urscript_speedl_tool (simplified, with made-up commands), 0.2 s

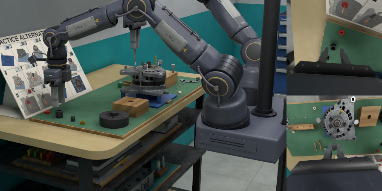R -29 333 1831, 1 100 0, -43 0 -90, 15. L -286 480 1559, 0 100 0, 28 0 96, 38. Base. Camera 547, 0 28 96, 100 -1 0

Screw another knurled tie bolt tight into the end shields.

right: speedl(in_tool([0.002, 0.008, 0.036, 0.02, -0.01, -0.07]), a=5)
right: rq_move(255)
left: speedl(in_tool([0.000, 0.000, 0.000, 0.00, 0.00, 0.00]), a=5)
left: rq_move(166)
set_base([0.000, 0.000, 0.00])
